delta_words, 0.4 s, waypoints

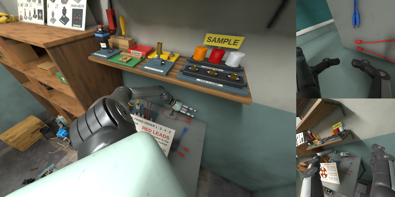R 418 235 -106, 3 7 100, 94 34 -5, 126, tips 0 -75 145, 23 74 147, 0 74 147, -23 74 147. L 305 684 549, 75 63 -18, -40 67 63, 26, tips 0 23 129, 23 -103 129, 0 -21 131, -23 -102 129. Base. Head 61 43. Camera 810, 0 68 73, 100 0 0

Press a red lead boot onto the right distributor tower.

R right 0 tipaway 0t500500500 L right 33 down 49 near 7 tipaway 18 cw 16 tipleft 4 open 1t500500500i500500500m500500500r500500500 B500500500 E499500
